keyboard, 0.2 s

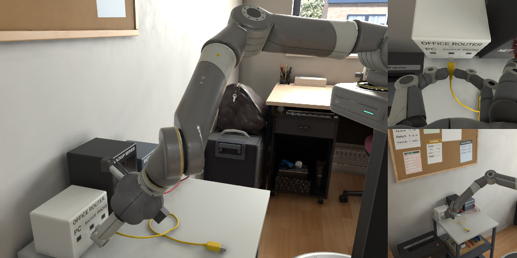R -180 420 602, -57 77 28, 38 -5 92, 9, tips 0 -20 157, 30 123 159, 0 12 160, -30 126 155. Base. Camera 468, 0 30 95, 100 -1 0

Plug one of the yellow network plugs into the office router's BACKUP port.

> a5 f1 w1 x9
